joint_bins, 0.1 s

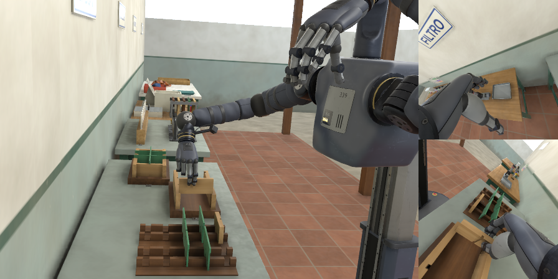R joints 11 70 -23 91 109 -73 -82, 411 -392 965, -2 3 -100, 14 99 3, 9, tips 15 34 124, 23 58 125, 6 58 125, -9 40 61, -20 37 56. L joints 127 76 -77 119 90 -110 57, 396 359 1392, 0 0 -100, -95 -31 0, 96, tips 15 12 123, 21 -106 124, 4 -106 125, -13 -107 122, -28 -104 102. Torso joints 832. Camera 773 1024 1436, -28 -94 -21, -96 27 6

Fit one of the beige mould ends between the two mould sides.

128 128 128 128 128 128 128 0 128 128 128 128 128 128 128 128 128 128 128 128 128 128 128 128 128 128 128 128 128 128 255 128 128 128 128 128 128 128 128 128 128 128 128 128 128 128 128
